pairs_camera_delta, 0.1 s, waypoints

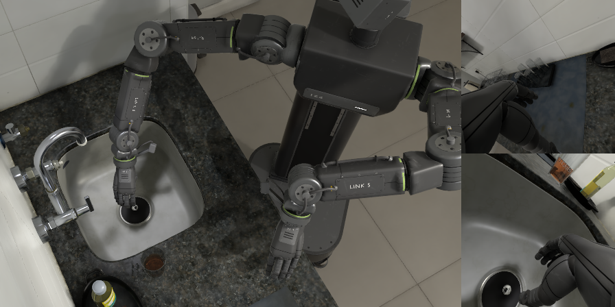R -292 119 1721, -3 44 90, -2 90 -44, 53, tips 12 7 105, 17 72 106, 3 72 105, -11 72 102, -23 74 91. L 101 221 1281, -6 45 89, 27 -85 45, 81, tips 13 10 103, 18 -89 104, 3 -90 105, -11 -90 102, -24 -88 86. Camera 2400, 6 -45 -89

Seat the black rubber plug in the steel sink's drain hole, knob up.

R: position x=+0 y=-1 z=-4 rotation rx=+0.0 ry=+0.2 rz=-0.2 thumb thumb_x=+0 thumb_y=+0 thumb_z=+0 index index_x=+0 index_y=+0 index_z=-1 middle middle_x=+0 middle_y=+0 middle_z=+0 ring ring_x=+0 ring_y=+0 ring_z=+0 | L: position x=+0 y=+0 z=+0 rotation rx=-0.1 ry=-0.1 rz=+0.0
